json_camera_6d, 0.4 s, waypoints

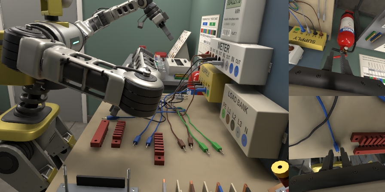R -107 52 770, -49 85 17, 23 32 -92, 21. L 126 -283 1062, 61 76 24, 4 -32 95, 21. Base. Camera 334, 4 -95 -32
{"right": {"position": [-0.107, 0.052, 0.770], "rotation": [0.837, 0.414, 0.358, 0.234, 0.321, -0.918], "gripper": 0.021}, "left": {"position": [0.126, -0.283, 1.062], "rotation": [-0.795, 0.564, 0.225, 0.038, -0.324, 0.945], "gripper": 0.021}, "base": [0.000, 0.000, 0.000]}

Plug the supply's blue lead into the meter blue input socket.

{"right": {"position": [-0.107, 0.068, 0.775], "rotation": [0.837, 0.413, 0.360, 0.235, 0.322, -0.917], "gripper": 0.021}, "left": {"position": [0.126, -0.283, 1.062], "rotation": [-0.795, 0.564, 0.225, 0.038, -0.324, 0.945], "gripper": 0.021}, "base": [0.000, 0.000, 0.000]}
